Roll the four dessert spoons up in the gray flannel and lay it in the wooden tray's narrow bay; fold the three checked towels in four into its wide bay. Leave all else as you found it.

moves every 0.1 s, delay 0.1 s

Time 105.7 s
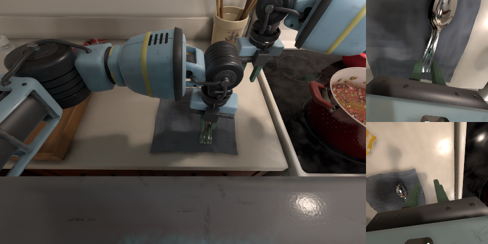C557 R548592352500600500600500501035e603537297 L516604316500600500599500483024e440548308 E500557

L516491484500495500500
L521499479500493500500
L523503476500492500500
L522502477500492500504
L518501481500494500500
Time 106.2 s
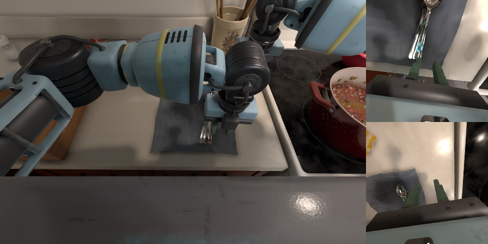C557 R548592352500600500600500501035e603537298 L526601306500600500600500495034e451547307 E500557

L513501487500496500500
L506501494500498500500
hold
L500500500
hold
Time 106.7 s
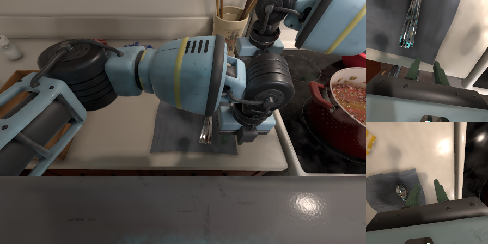C557 R548592352500600500600500501035e603537298 L531601301500600500600500501034e455547306 E500557

hold
R496503501 L500501500
R492507503500500500497 L501502499500500500497
R488511504 L501504499
R485513505 L501504499
R482514505 L501505499
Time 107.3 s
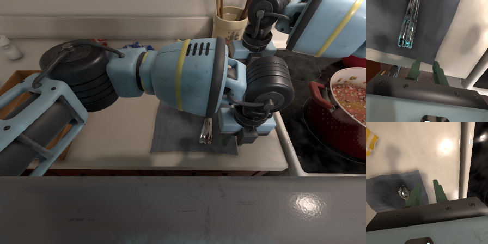C557 R543596353500600500600500501032e599539300 L531602300500600500600500501031e455548306 E500557

R482514505500501500496 L501505498500500500497
R484515505 L501506498
R486516505 L501507498
R490519503 L501510498
R494520502 L501513498
